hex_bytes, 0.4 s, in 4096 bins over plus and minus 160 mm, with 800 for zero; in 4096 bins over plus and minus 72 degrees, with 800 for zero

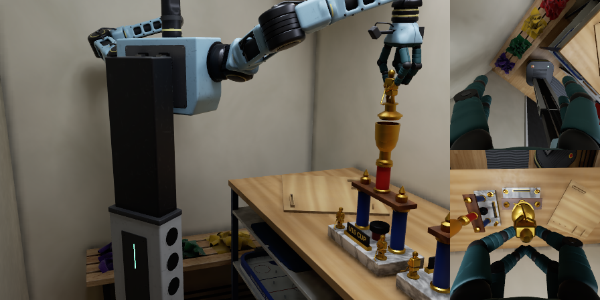R 425 78 1053, 2 100 6, -28 -5 96, 23, tips 18 -19 128, 19 20 130, -19 5 130, -19 -3 131. L -201 115 1784, 0 100 0, 85 0 -53, 112, tips 19 66 131, 19 -66 131, -19 -66 131, -19 66 131. Base. Camera 534, 0 23 97, 100 1 0

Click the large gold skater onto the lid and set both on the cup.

80F8038497F281B7F3ED0800800800800800800800800800800800800800800800800800800000800800800800800800800800800800800800800800800
